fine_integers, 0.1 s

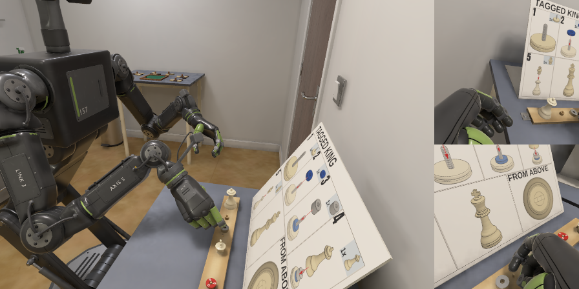R 544 -188 42, 47 33 -82, 58 -82 0, 20, tips 16 22 106, 17 71 108, 6 44 74, -10 40 66, -21 39 59. L 448 59 96, 7 -78 -62, -100 -9 0, 42, tips 15 -19 124, 21 -75 125, 4 -75 125, -12 -76 122, -28 -78 109. Base. Camera 627 -681 481, -17 89 -43, 98 20 2
54357,-18840,4172,-27049,-8620,-8497,2025,1629,2232,10620,1671,7144,10763,631,4369,7387,-979,4040,6601,-2117,3898,5930,44765,5890,9633,17632,-16149,8550,4157,1521,-1866,12427,2096,-7514,12530,410,-7534,12531,-1243,-7602,12176,-2774,-7764,10933,0,0,0

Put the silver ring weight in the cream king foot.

55095,-19646,4025,-27280,-8557,-8138,2020,1629,2232,10520,1671,6844,10663,631,4369,7287,-979,4040,6501,-2117,3898,5830,44739,5912,9640,17632,-16153,8548,4185,1539,-1825,12438,2092,-7562,12518,412,-7478,12517,-1247,-7674,12167,-2768,-7749,10933,-10,13,0
